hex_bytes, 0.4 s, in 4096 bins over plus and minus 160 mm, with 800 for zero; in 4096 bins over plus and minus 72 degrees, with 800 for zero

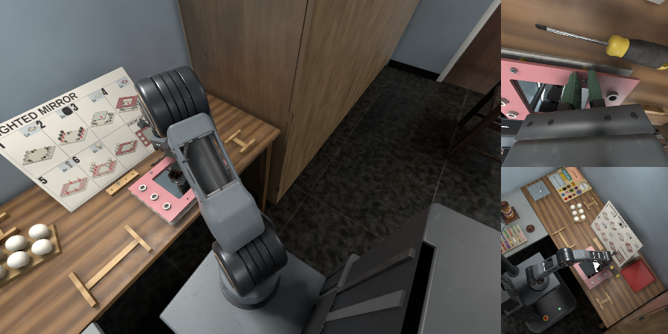R -286 620 542, 0 100 -1, 26 1 97, 15. Base. Head -55 53. Camera 1454, 0 80 61, 100 0 0

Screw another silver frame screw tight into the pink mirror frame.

8008008007FB800255D7C800800800800800
